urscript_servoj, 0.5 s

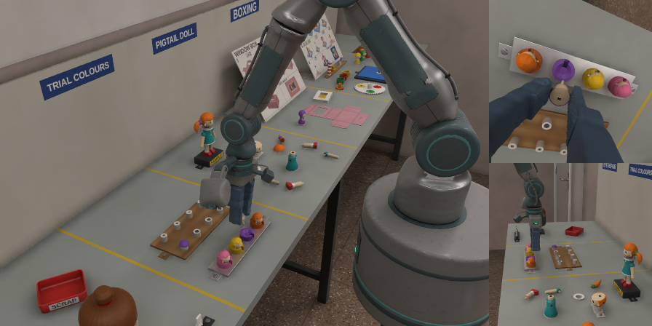R joints -15 32 124 17 23 2, 457 144 70, 1 12 -99, 4 99 12, 28. Torso joints 192. Base. Camera 51 932 760, 37 -77 -51, -90 -43 -1
servoj([-0.2631, 0.5533, 2.1640, 0.2950, 0.3987, 0.0316])
rq_move(177)
set_torso([0.192])
set_base([0.000, 0.000, 0.0000])

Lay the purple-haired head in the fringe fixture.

servoj([-0.2672, 0.5538, 2.1915, 0.3287, 0.3755, -0.0111])
rq_move(188)
set_base([0.000, 0.000, 0.0001])
